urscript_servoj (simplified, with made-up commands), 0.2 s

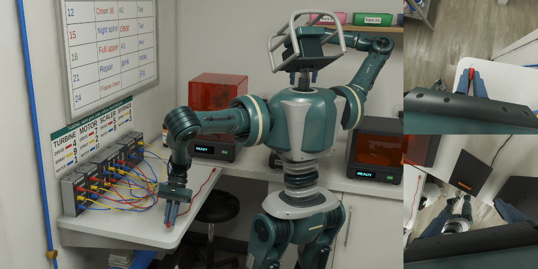R joints -12 133 44 109 139 -96 44, 333 -250 428, 0 0 -100, 0 -100 0, 110. L joints 61 120 -113 138 50 -77 166, 51 499 47, -35 35 -87, 71 71 0, 12. Torso joints 499. Base. Camera -1064 913 773, 85 -41 -33, -42 -91 2
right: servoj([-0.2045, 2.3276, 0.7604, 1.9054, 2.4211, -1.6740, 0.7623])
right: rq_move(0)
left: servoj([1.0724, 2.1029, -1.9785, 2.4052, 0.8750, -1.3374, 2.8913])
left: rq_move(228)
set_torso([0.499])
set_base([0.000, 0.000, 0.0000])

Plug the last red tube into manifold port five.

right: servoj([-0.2057, 2.3285, 0.7605, 1.9057, 2.4211, -1.6727, 0.7626])
left: servoj([1.0857, 2.0897, -1.7950, 2.4305, 0.9490, -1.4457, 2.7085])
left: rq_move(255)
set_base([0.000, 0.000, -0.0001])
